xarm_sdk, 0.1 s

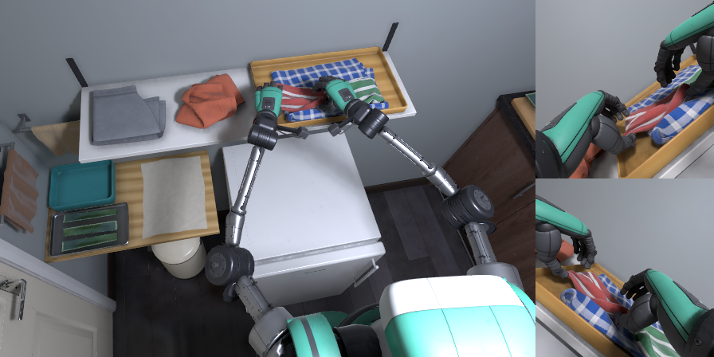R 710 -3 490, 53 23 -81, 79 20 58, 34, tips 15 22 124, 21 71 126, 4 71 125, -12 72 121, -28 74 109. L 720 127 483, 54 -24 -81, -79 20 -58, 34, tips 15 -22 124, 21 -71 125, 4 -71 125, -13 -72 122, -27 -74 109. Base. Camera 18 328 1360, 45 -12 -88, -19 -98 4
right.set_servo_cartesian([710.3, -2.7, 489.7, 144.7, -4.6, 107.2])
right.set_gripper_position(304)
right.move_thumb(15.0, 22.1, 124.4)
right.move_index(21.2, 71.4, 125.8)
right.move_middle(4.3, 71.4, 125.3)
right.move_ring(-12.2, 71.9, 121.5)
right.move_little(-28.0, 73.7, 109.1)
left.set_servo_cartesian([720.1, 126.8, 483.3, -144.3, -4.8, -107.4])
left.set_gripper_position(305)
left.move_thumb(15.0, -21.7, 124.0)
left.move_index(21.1, -71.0, 125.2)
left.move_middle(3.8, -71.3, 125.2)
left.move_ring(-12.6, -71.7, 121.9)
left.move_little(-27.5, -74.2, 109.0)
base.move(0.0, 0.0, 0.0)

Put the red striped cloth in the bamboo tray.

right.set_servo_cartesian([700.1, -5.7, 501.2, 144.8, -4.6, 107.3])
right.set_gripper_position(303)
right.move_thumb(14.7, 21.8, 124.3)
right.move_index(21.2, 72.1, 125.7)
right.move_middle(4.3, 71.0, 125.2)
right.move_ring(-12.2, 71.5, 121.1)
right.move_little(-27.9, 73.7, 109.0)
left.set_servo_cartesian([712.1, 134.7, 495.2, -144.3, -4.9, -107.5])
left.set_gripper_position(308)
left.move_thumb(14.9, -22.4, 124.5)
left.move_index(21.0, -71.4, 125.4)
left.move_middle(3.8, -71.4, 125.1)
left.move_ring(-12.6, -71.9, 121.9)
left.move_little(-27.4, -74.2, 109.0)
base.move(0.0, 0.1, 0.0)
